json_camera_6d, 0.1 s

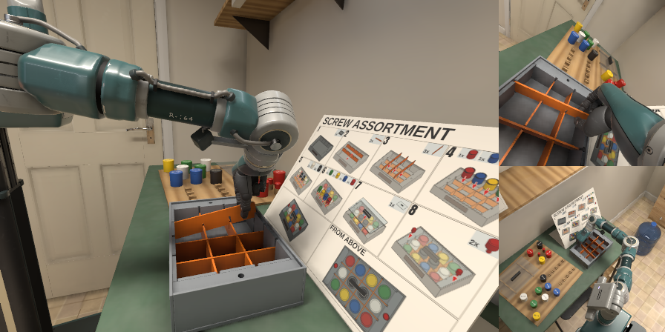R -14 92 502, -4 95 30, -24 -30 92, 2, tips 15 35 124, 16 60 125, 7 44 71, -10 40 63, -21 39 57. Base. Camera 1162, 3 -97 -25
{"arm": {"position": [-0.014, 0.092, 0.502], "rotation": [-0.970, 0.034, -0.240, -0.239, -0.297, 0.925], "gripper": 0.002, "thumb": [0.015, 0.035, 0.124], "index": [0.016, 0.060, 0.125], "middle": [0.007, 0.044, 0.071], "ring": [-0.010, 0.040, 0.063], "little": [-0.021, 0.039, 0.057]}, "base": [0.000, 0.000, 0.000]}

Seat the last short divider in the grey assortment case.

{"arm": {"position": [-0.014, 0.090, 0.502], "rotation": [-0.970, 0.033, -0.240, -0.239, -0.297, 0.924], "gripper": 0.003, "thumb": [0.015, 0.034, 0.125], "index": [0.016, 0.060, 0.125], "middle": [0.006, 0.044, 0.073], "ring": [-0.010, 0.040, 0.066], "little": [-0.021, 0.039, 0.059]}, "base": [0.000, 0.000, 0.000]}
